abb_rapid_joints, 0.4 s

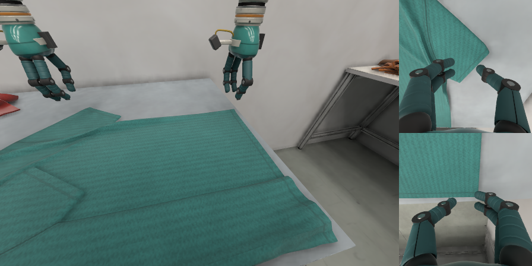R joints 80 31 -60 63 75 -91 33, 568 -102 252, 1 1 -100, 97 23 1, 33, tips 0 -26 145, 12 24 147, -12 24 146. L joints 68 59 -53 66 -100 88 32, 560 382 255, 2 -1 -100, 97 23 1, 40, tips 0 29 146, 12 -28 147, -12 -27 146. Torso joints 484. Base. Head 0 40. Camera 193 0 406, 76 0 -64, 0 -100 0
T_ROB_R: MoveAbsJ [80.2,30.9,-60.2,63.2,75.3,-91.0,32.5], vmax, fine, tool0;
T_ROB_R: g_MoveTo 32.9;
T_ROB_R: Set_thumb [0.0,-25.6,145.2];
T_ROB_R: Set_index [11.5,24.5,146.7];
T_ROB_R: Set_middle [-11.5,24.3,146.3];
T_ROB_L: MoveAbsJ [68.1,59.1,-53.3,65.6,-99.6,88.5,32.0], vmax, fine, tool0;
T_ROB_L: g_MoveTo 39.5;
T_ROB_L: Set_thumb [0.0,28.9,145.6];
T_ROB_L: Set_index [11.5,-28.0,146.5];
T_ROB_L: Set_middle [-11.5,-27.5,146.4];
Set_torso [484.3];
Set_base [0.0,0.0,0.0];
Set_head [0.0,40.1];

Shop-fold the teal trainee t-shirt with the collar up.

T_ROB_R: MoveAbsJ [80.3,22.6,-61.4,46.7,73.4,-85.9,24.5], vmax, fine, tool0;
T_ROB_R: g_MoveTo 33.4;
T_ROB_R: Set_thumb [0.0,-25.2,144.9];
T_ROB_R: Set_index [11.5,24.4,147.1];
T_ROB_R: Set_middle [-11.5,24.9,146.3];
T_ROB_L: MoveAbsJ [69.8,50.3,-55.5,47.9,-101.5,84.1,22.9], vmax, fine, tool0;
T_ROB_L: g_MoveTo 39.9;
T_ROB_L: Set_thumb [0.0,29.2,145.7];
T_ROB_L: Set_index [11.5,-28.0,146.7];
T_ROB_L: Set_middle [-11.5,-27.8,146.8];
Set_base [-0.2,0.1,0.0];
Set_head [0.0,40.0];
